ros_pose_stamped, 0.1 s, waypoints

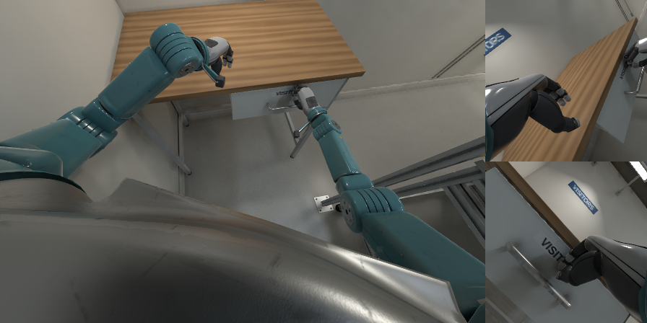R 704 -37 777, 67 35 -66, 52 41 75, 3, tips 15 37 125, 21 56 125, 5 55 124. L 574 211 934, 33 0 -94, -94 10 -33, 40, tips 15 -19 125, 21 -74 126, 4 -75 125. Base. Camera 146 17 1285, 39 12 -91, 30 -96 0
right_pose: {position: {x: 0.7041, y: -0.0374, z: 0.7767}, orientation: {x: 0.424, y: 0.807, z: 0.338, w: 0.236}}
right_gripper: {position: 0.0032}
right_thumb: {thumb_x: 0.0151, thumb_y: 0.0374, thumb_z: 0.1247}
right_index: {index_x: 0.0210, index_y: 0.0559, index_z: 0.1255}
right_middle: {middle_x: 0.0045, middle_y: 0.0553, middle_z: 0.1243}
left_pose: {position: {x: 0.5737, y: 0.2108, z: 0.9336}, orientation: {x: -0.660, y: 0.732, z: -0.112, w: 0.127}}
left_gripper: {position: 0.0403}
left_thumb: {thumb_x: 0.0145, thumb_y: -0.0191, thumb_z: 0.1247}
left_index: {index_x: 0.0211, index_y: -0.0743, index_z: 0.1256}
left_middle: {middle_x: 0.0039, middle_y: -0.0745, middle_z: 0.1252}
base: {forward: 0.0000, left: 0.0000, turn_left: 0.000}

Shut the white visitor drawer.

right_pose: {position: {x: 0.7034, y: -0.0378, z: 0.7763}, orientation: {x: 0.424, y: 0.808, z: 0.335, w: 0.235}}
right_gripper: {position: 0.0052}
right_thumb: {thumb_x: 0.0152, thumb_y: 0.0376, thumb_z: 0.1247}
right_index: {index_x: 0.0212, index_y: 0.0564, index_z: 0.1259}
right_middle: {middle_x: 0.0044, middle_y: 0.0596, middle_z: 0.1259}
left_pose: {position: {x: 0.5742, y: 0.2107, z: 0.9322}, orientation: {x: -0.660, y: 0.732, z: -0.112, w: 0.127}}
left_gripper: {position: 0.0406}
left_thumb: {thumb_x: 0.0147, thumb_y: -0.0189, thumb_z: 0.1247}
left_middle: {middle_x: 0.0039, middle_y: -0.0746, middle_z: 0.1251}
base: {forward: 0.0002, left: -0.0001, turn_left: 0.000}
